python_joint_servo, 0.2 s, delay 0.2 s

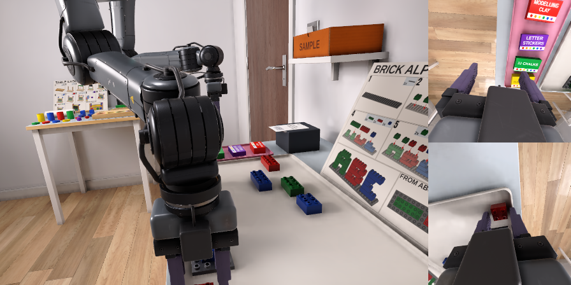R joints 5 -2 51 78 24 -79 10, 288 -541 788, 0 0 -100, -99 -10 0, 44. L joints -15 6 -21 110 3 -94 19, 320 140 881, 0 0 -100, 0 -100 0, 94. Torso joints 586. Base. Camera 323 -821 1062, -2 96 -28, 100 0 -7
right.servo_j([0.083, -0.027, 0.886, 1.360, 0.413, -1.378, 0.178])
right.gripper.move(0.044)
left.servo_j([-0.259, 0.106, -0.366, 1.922, 0.052, -1.642, 0.329])
left.gripper.move(0.094)
torso.move(0.586)
base.move(0.000, 0.000, 0.000)

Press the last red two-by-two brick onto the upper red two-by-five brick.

right.servo_j([0.078, -0.029, 0.879, 1.364, 0.417, -1.371, 0.181])
right.gripper.move(0.016)
